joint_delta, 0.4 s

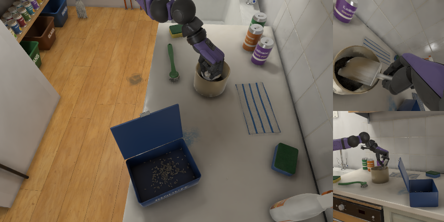R joints -31 35 69 -36 -61 -7, 522 434 139, 23 -3 -97, 30 95 4, 10, tips 15 34 122, 24 59 122, 7 58 123, -8 29 64, -17 31 57. Torso joints 522. Base. Camera 1048 345 710, -53 -7 -85, -10 99 -3

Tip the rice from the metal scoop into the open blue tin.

R517522452446523546490t502521491i498492498m499491496r500500499l501500501 B500500500
